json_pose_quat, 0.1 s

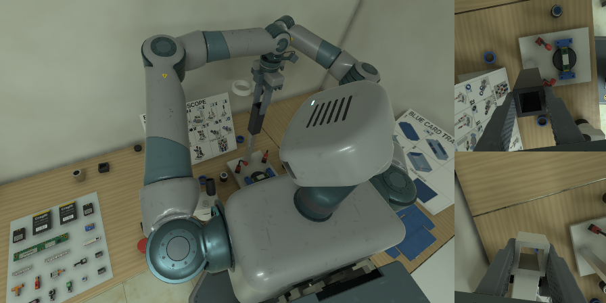R 726 -268 317, -1 -1 -100, -97 22 0, 40. L 543 -136 363, 1 0 -100, -99 -17 -1, 40. Base. Camera -62 220 909, 59 -24 -77, -29 -95 8
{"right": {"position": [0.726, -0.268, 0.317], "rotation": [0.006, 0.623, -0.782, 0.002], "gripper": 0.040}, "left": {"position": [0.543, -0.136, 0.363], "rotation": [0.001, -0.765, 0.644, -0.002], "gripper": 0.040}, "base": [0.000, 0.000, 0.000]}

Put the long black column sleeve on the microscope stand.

{"right": {"position": [0.726, -0.268, 0.319], "rotation": [0.003, 0.623, -0.782, 0.000], "gripper": 0.030}, "left": {"position": [0.543, -0.135, 0.336], "rotation": [0.000, -0.765, 0.644, -0.001], "gripper": 0.000}, "base": [0.000, 0.000, -0.001]}
